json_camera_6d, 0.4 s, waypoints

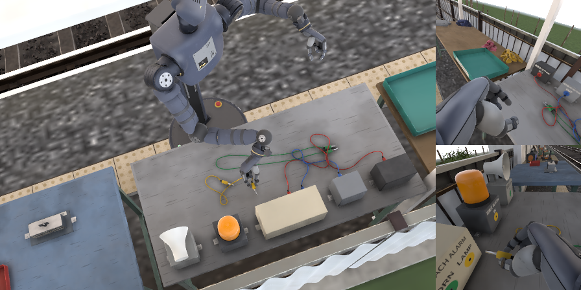R 157 176 1923, 27 88 40, -95 31 -5, 2, tips 17 34 125, 16 59 126, 7 44 64, -10 43 57, -21 41 52. L 451 -401 1966, -1 95 31, -99 -4 12, 13, tips 15 -27 124, 15 -67 125, 7 -44 74, -10 -40 66, -21 -39 60. Base. Camera 1930, -9 -40 -91
{"right": {"position": [0.157, 0.176, 1.923], "rotation": [0.172, 0.364, -0.916, -0.948, 0.313, -0.053], "gripper": 0.002, "thumb": [0.017, 0.034, 0.125], "index": [0.016, 0.059, 0.126], "middle": [0.007, 0.044, 0.064], "ring": [-0.010, 0.043, 0.057], "little": [-0.021, 0.041, 0.052]}, "left": {"position": [0.451, -0.401, 1.966], "rotation": [-0.123, 0.309, -0.943, -0.992, -0.044, 0.115], "gripper": 0.013, "thumb": [0.015, -0.027, 0.124], "index": [0.015, -0.067, 0.125], "middle": [0.007, -0.044, 0.074], "ring": [-0.010, -0.040, 0.066], "little": [-0.021, -0.039, 0.060]}, "base": [0.000, 0.000, 0.000]}

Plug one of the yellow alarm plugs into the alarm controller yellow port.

{"right": {"position": [0.176, 0.206, 1.946], "rotation": [0.178, 0.359, -0.916, -0.944, 0.325, -0.057], "gripper": 0.001, "thumb": [0.019, 0.043, 0.122], "index": [0.017, 0.051, 0.123], "middle": [0.007, 0.044, 0.064], "ring": [-0.010, 0.042, 0.057], "little": [-0.021, 0.041, 0.052]}, "left": {"position": [0.451, -0.401, 1.966], "rotation": [-0.123, 0.309, -0.943, -0.992, -0.044, 0.115], "gripper": 0.013, "thumb": [0.015, -0.028, 0.124], "index": [0.015, -0.067, 0.125], "middle": [0.006, -0.044, 0.074], "ring": [-0.010, -0.040, 0.065], "little": [-0.021, -0.039, 0.060]}, "base": [0.000, 0.000, 0.000]}
